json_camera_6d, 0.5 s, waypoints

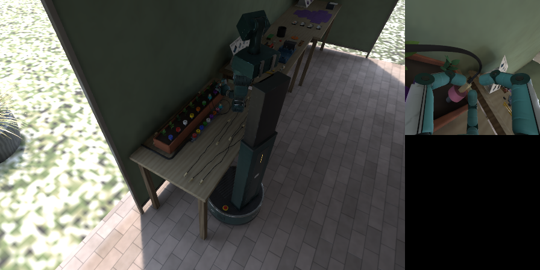R 163 -460 2057, -24 -72 66, 94 -35 -4, 27, tips 0 -22 137, 19 11 137, -19 11 136. Base. Camera 2154, -1 -68 -73
{"arm": {"position": [0.163, -0.460, 2.057], "rotation": [-0.258, -0.605, -0.753, 0.937, -0.347, -0.042], "gripper": 0.027, "thumb": [0.000, -0.022, 0.137], "index": [0.019, 0.011, 0.137], "middle": [-0.019, 0.011, 0.136]}, "base": [0.000, 0.000, 0.000]}

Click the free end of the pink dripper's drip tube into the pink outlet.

{"arm": {"position": [0.172, -0.447, 2.020], "rotation": [-0.258, -0.605, -0.754, 0.937, -0.347, -0.042], "gripper": 0.041, "thumb": [0.000, -0.031, 0.137], "index": [0.027, 0.015, 0.137], "middle": [-0.027, 0.015, 0.136]}, "base": [0.000, 0.000, 0.000]}
